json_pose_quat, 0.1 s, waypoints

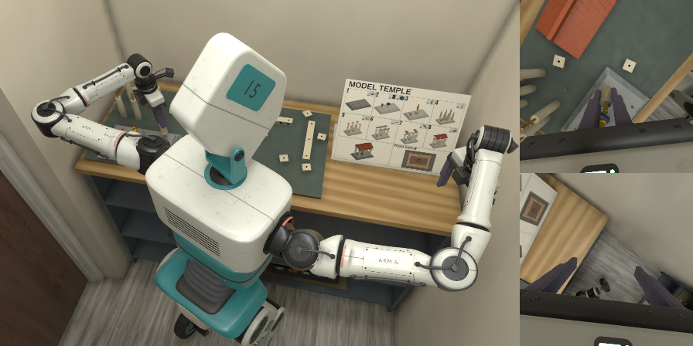R 442 -492 1119, 7 -6 -100, -64 -76 0, 128. L 289 483 977, 10 -4 -99, -35 -94 0, 22. Base. Camera -369 -391 2030, 51 34 -79, 57 -82 2
{"right": {"position": [0.442, -0.492, 1.119], "rotation": [0.016, 0.938, -0.343, 0.045], "gripper": 0.128}, "left": {"position": [0.289, 0.483, 0.977], "rotation": [0.011, 0.983, -0.179, 0.050], "gripper": 0.022}, "base": [0.000, 0.000, 0.000]}

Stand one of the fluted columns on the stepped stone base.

{"right": {"position": [0.441, -0.491, 1.119]}, "left": {"position": [0.288, 0.483, 0.968], "rotation": [0.010, 0.982, -0.179, 0.049], "gripper": 0.012}}
